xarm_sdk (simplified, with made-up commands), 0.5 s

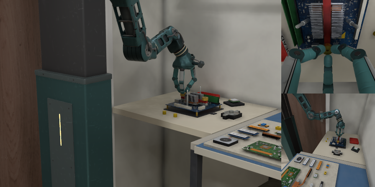R 528 51 77, -1 1 -100, -83 56 1, 14, tips 0 -16 153, 13 8 153, -13 8 153. Base. Camera -990 -1037 496, 73 64 -23, 66 -75 -1
arm.set_servo_cartesian([528.5, 51.2, 77.2, 179.4, 0.1, -123.8])
arm.set_gripper_position(81)
arm.move_thumb(0.0, -15.5, 152.7)
arm.move_index(13.2, 7.6, 152.7)
arm.move_middle(-13.3, 7.7, 152.6)
base.move(0.0, 0.0, 0.0)

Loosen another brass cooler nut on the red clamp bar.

arm.set_servo_cartesian([530.7, 52.6, 74.5, 179.6, 0.3, -191.4])
arm.set_gripper_position(80)
arm.move_thumb(0.0, -15.5, 152.8)
arm.move_index(13.1, 7.6, 152.4)
arm.move_middle(-13.5, 7.2, 152.9)
base.move(-0.1, 0.0, 0.0)
